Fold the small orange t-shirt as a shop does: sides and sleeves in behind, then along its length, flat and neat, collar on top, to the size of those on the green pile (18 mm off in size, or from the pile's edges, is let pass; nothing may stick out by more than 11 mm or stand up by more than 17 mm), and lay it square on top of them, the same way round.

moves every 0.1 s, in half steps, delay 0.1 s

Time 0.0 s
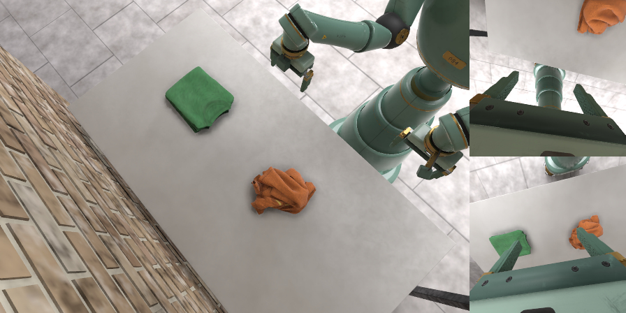C572 R525714377501600501568500427110e589686392 L603714310500600500432500573110e670683301

hold
B501500500
B504500500
R500500500 L500500500 B509500500
B514500500
B518500500
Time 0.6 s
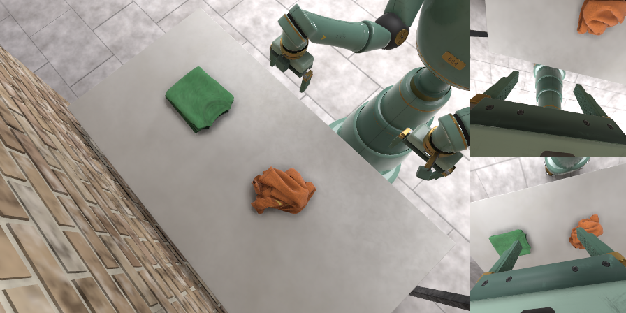C572 R524714376500600501568500427110e588686391 L602714309500600500432500573110e668683300

B521500500
B524500500
B526500500
B528500500
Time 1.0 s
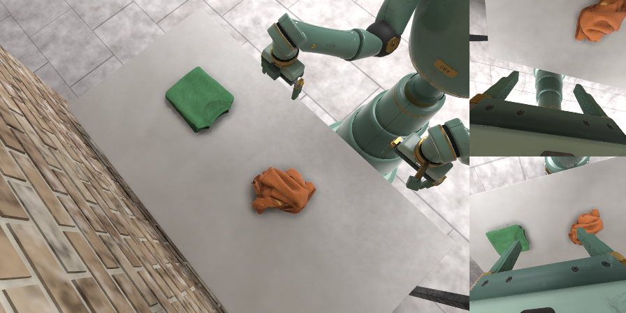C572 R517714370501600501568500427110e582686386 L595714303500600500432500573110e662683294

B528500500
B528500500
B527500500
L502498502 B526500500
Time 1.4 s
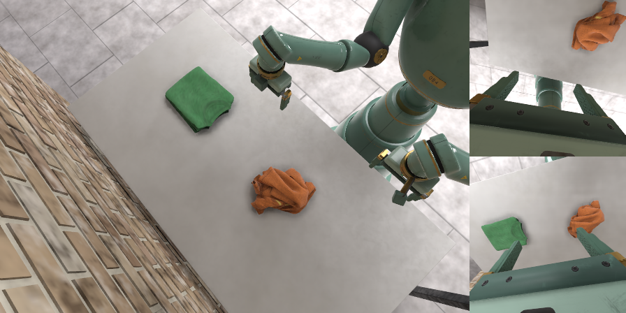C572 R509714362501600501568500427110e573686378 L587714295500600500432500573110e654683286

B523500500
B520500500
B516500501
B511500501
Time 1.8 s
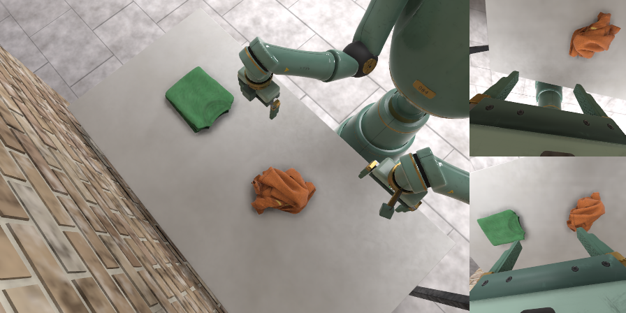C572 R501714355501600501568500427110e566686371 L579714289500600500432500573110e647683280

B507500500
hold
R502498502
hold
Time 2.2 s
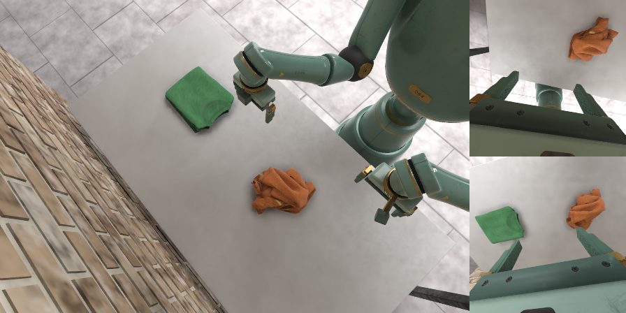C572 R499714353501600501568500427110e564686369 L577714286500600500432500573110e644683277

hold
hold
hold
hold
hold
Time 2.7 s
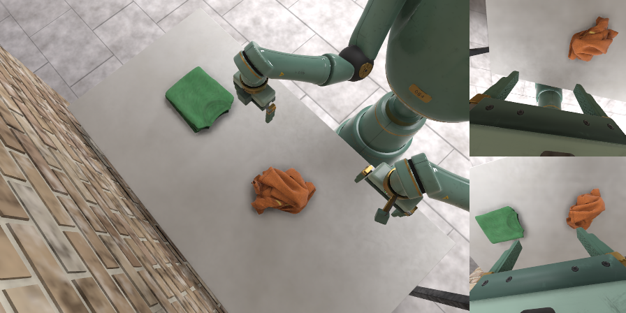C572 R499714353501600501568500427110e564686369 L577714286500600500432500573110e644683277

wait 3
R500506500e500508500 L500506500e503490480
R500516500e498518504 L500516500e504482462
R500526502e498530504 L502526498e504486456
R500534500e500538500 L502534500e504498460
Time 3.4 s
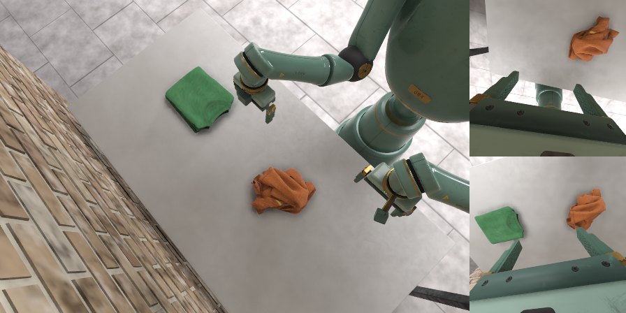C572 R499716353501600501568500427110e563688369 L577715287500600499432501573110e645681274

R500544500e500546500 L502544500e501508466
R500552500e498552506 L500552500e501516472
R500556502e495556514 L500556500e501520478
R502552500e498552508 L500550502e499524482
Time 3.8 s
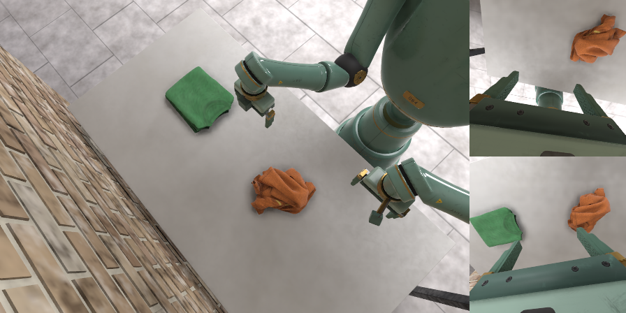C572 R499725353501600501568500427110e563697370 L577725286500600499432501573110e645683267

R502548500500500498500e500546500 L500542500e499526484
R502548500e498544498 L502540500e499526486
R500548500e498546502 L502542500e497528486
R500546500502500500500e500546498 L500542500e497528488
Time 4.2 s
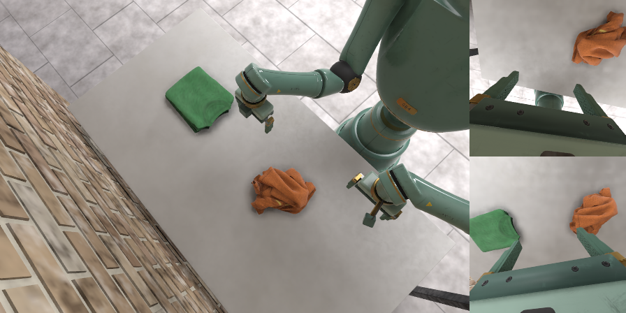C572 R499736353502600501568500427110e563707371 L577735286500600500432501573110e645688263

R500548502e498546498 L500542500e497530488
R500548500502500498500e500544496 L500540500e497530488
R500550500e498546500 L502544502e497530488
R500548500e498544498 L500542502e495530488
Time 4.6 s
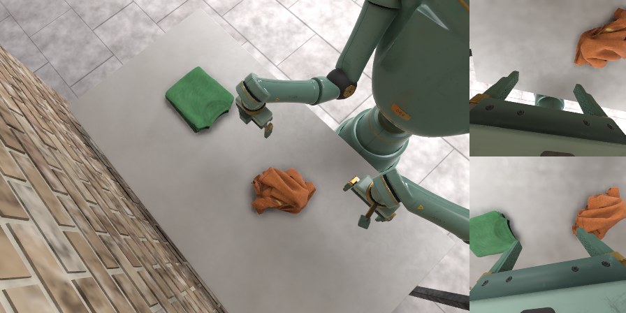C572 R499746353502600502568500427110e562717371 L577744286500600500432501573110e644694261

R500550502500500498500e498548500 L500542500e495530488
R502552500502500498500e498548498 L502542500e495532488
R500552500e498548498 L502544500e495532488
R500550500502500498500e500546496 L500542500e495532488
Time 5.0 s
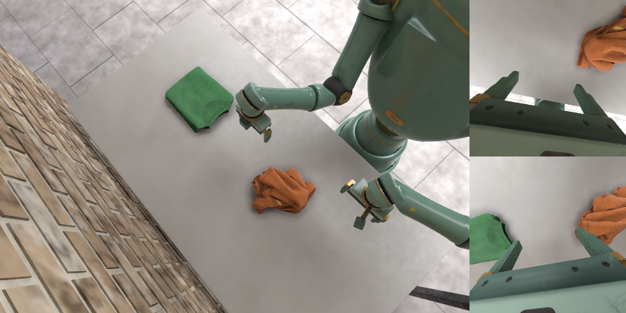C572 R499757353503600503568500427110e562727371 L577753287500600500432501573110e643701258

R500552502e498548500 L500544500e495532488
R502552500502500498500e498548498 L502542502e495532488
R502554500502500498500e498548498 L502542500e493530488
R502552500502500498500e498548498 L500540500e493530488
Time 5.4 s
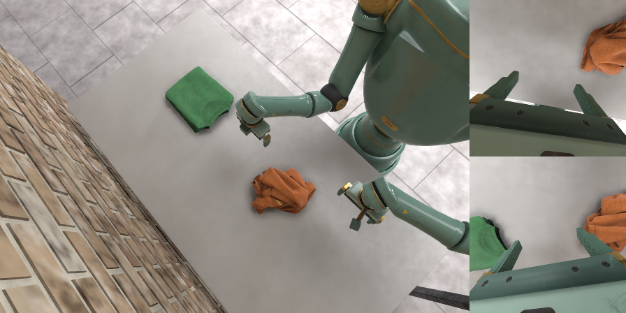C572 R499768353505600505568500427110e562737370 L577762287500600500432500573110e642707256

R500554502502500498500e498548500 L500542500e491528488
R500552502502500498500e498546496 L502540502e491524486
R500542500e503538482 L500532500e491520484
R502528500500500498500e505528476 L500520500e491512486
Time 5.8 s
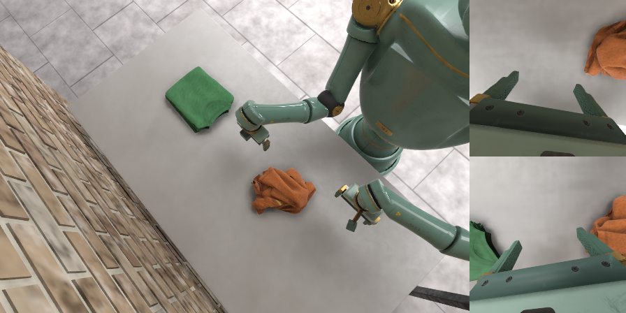C572 R499779353506600506568500427110e561747370 L577771287500600500432500573110e641713253

R502514500e503514486 L502510500e492498490
Re500506498 Le496492494
hold
hold
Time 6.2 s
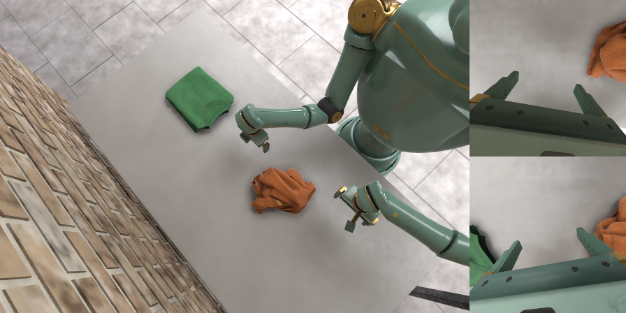C572 R499783353507600506568500427110e562750366 L577774286500600500432500573110e639713250

L500500500
hold
L494500506500500500494
L483500517
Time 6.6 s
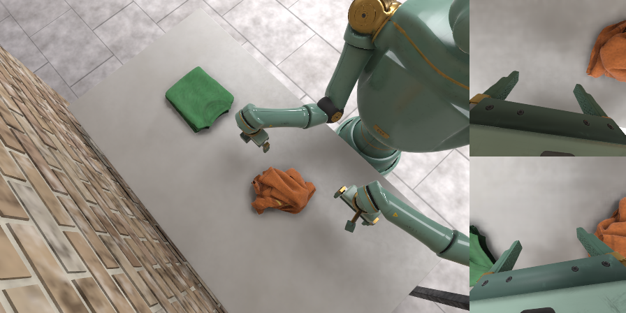C572 R499783353507600506568500427110e562751367 L577774286500600500432500573110e639713250

L471502529500500500484
L460504540
L454504546500500500473
L450504550
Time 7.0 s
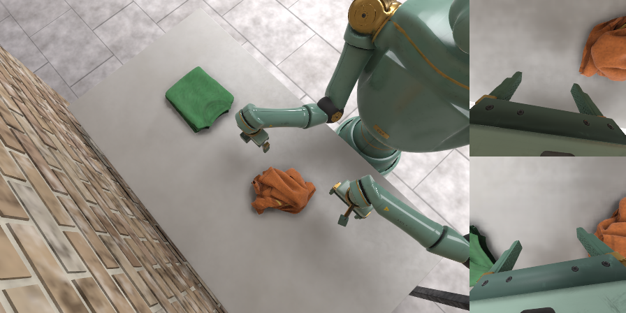C572 R499783353507600506568500427110e562751367 L572774292500600500432500573094e632714253

L450504550500500500490
L450502550
L454502546500500502491
L458502542e458510538
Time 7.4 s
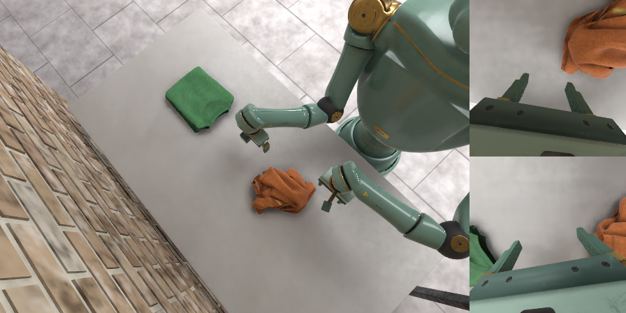C572 R499783353507600506568500427110e562751367 L561775302501600500432501573073e620715261

L464502537500502502496
L473502529
L483502517
L494500508
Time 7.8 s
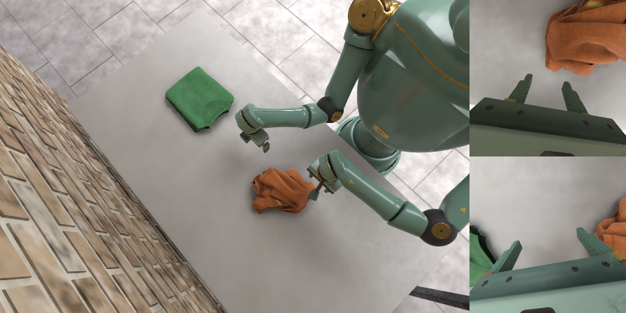C572 R499783353507600506568500427110e562751367 L553776310500600500432501573060e612716268

hold
hold
L500508502
L498520504
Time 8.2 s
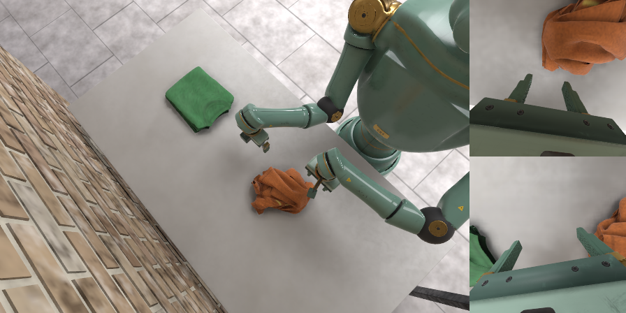C572 R499783353507600506568500427110e562751367 L552776311500600500432500573060e611716269

L494532506
L494538506
L496542504
L496542502
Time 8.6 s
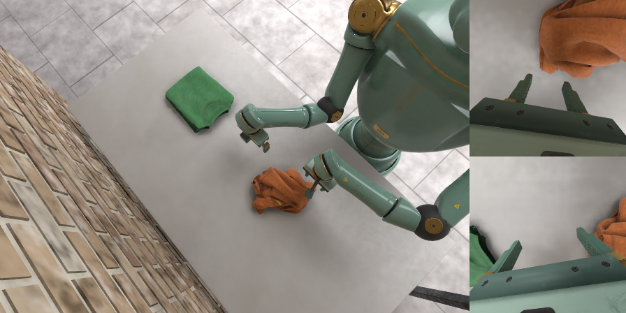C572 R499783353507600506568500427110e562751367 L551782312500600500432500573060e611719271

L496544500
L498542498
L498540498
L498534500
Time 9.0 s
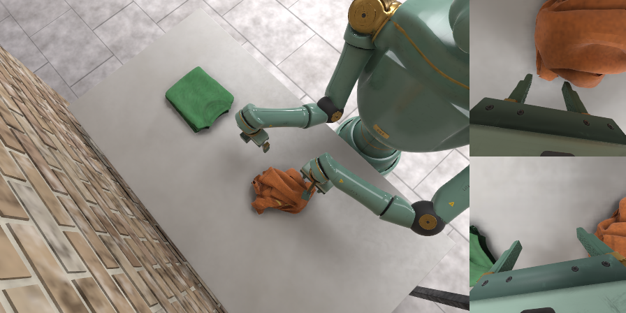C572 R499783353507600506568500427110e562751367 L551791311501600500432501574060e611725274

L498528500
L500518500
L500510500
hold
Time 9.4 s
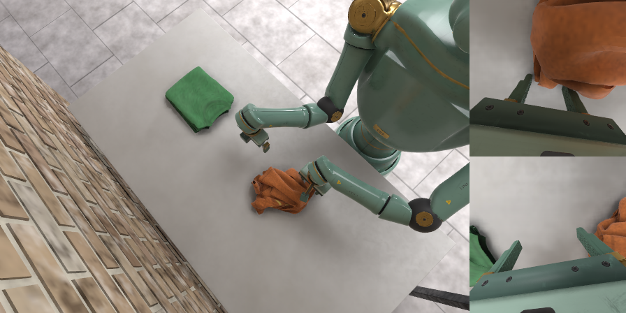C572 R499783353507600506568500427110e562751367 L550797311500600500432500574060e612728277

hold
hold
hold
L500498500500500500490
hold
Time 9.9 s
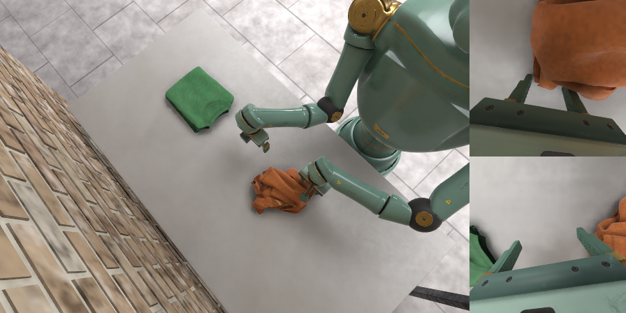C572 R499783353507600506568500427110e562751367 L550798311500600500432500574057e612728277

hold
hold
L502500500500500500490
hold
hold
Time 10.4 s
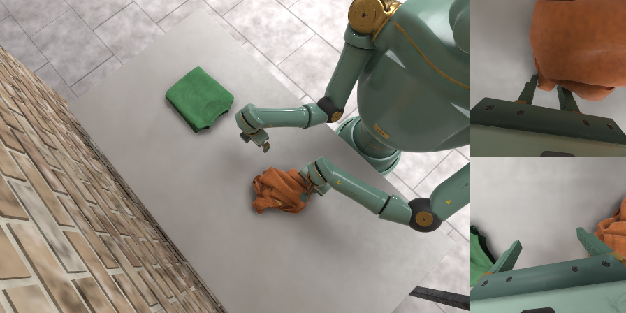C572 R499783353507600506568500427110e562751367 L550797311500600500432500574040e612728277

hold
L500498500500500500490
hold
hold
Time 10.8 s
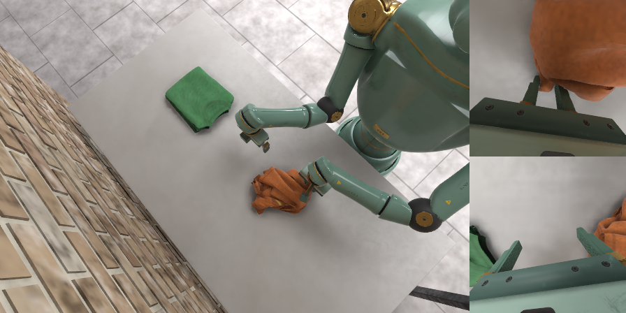C572 R499783353507600506568500427110e562751367 L550797311500600500432500574030e612728277

hold
L500500502500500500490
hold
hold
hold
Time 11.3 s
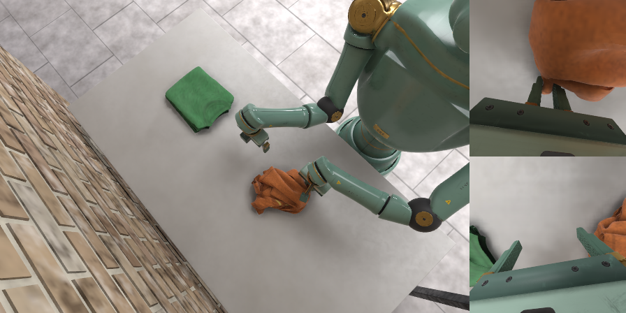C572 R499783353507600506568500427110e562751367 L550797311500600500432500574020e612728277

L502500500500500500490
hold
hold
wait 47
L500498500500500500495
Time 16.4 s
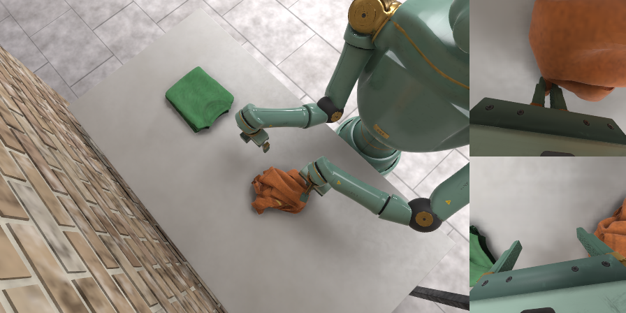C572 R499783353507600506568500427110e562751367 L550798311500600500432500574010e612728277

L500498500500500500495
hold
hold
hold
L502500502500500500490
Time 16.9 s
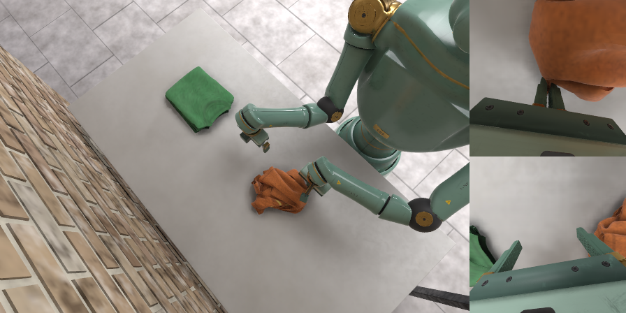C572 R499783353507600506568500427110e562751367 L550797311500600500432500574005e612728277

hold
hold
L500498500
hold
hold
L500500500
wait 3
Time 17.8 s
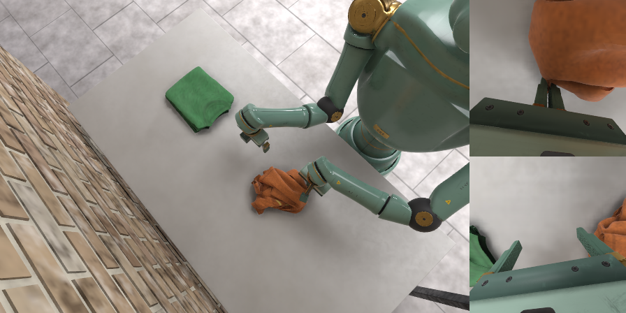C572 R499783353507600506568500427110e562751367 L550797311500600500432500574005e612728277

L500478502500500502500
L498456502498500504500
L498432502496498504500
L498418502496498504500
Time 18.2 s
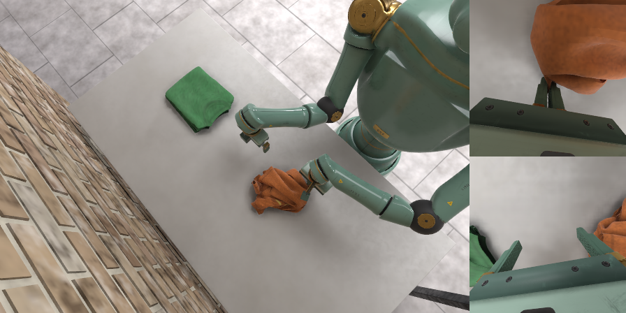C572 R499783353507600506568500427110e562751367 L550792311498600499432500574005e612726275

L498410500496500504500
L498410500496500504500
L498408500494500506500
L496408498492502508500
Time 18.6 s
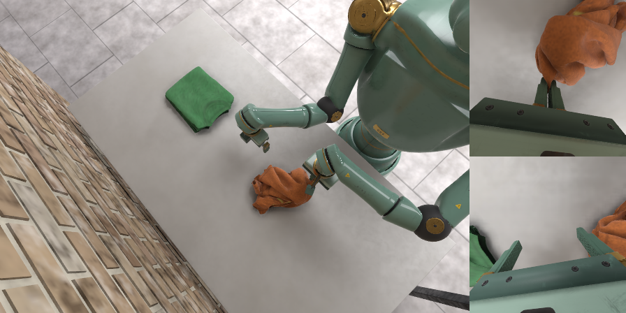C572 R499783353507600506568500427110e562751367 L549773311495600496432499573005e610716270

L496408494487504513500e493444484
L496408492485506517500e497444484
L496406490483508521500e501440482
L497404488483508521500e501436484
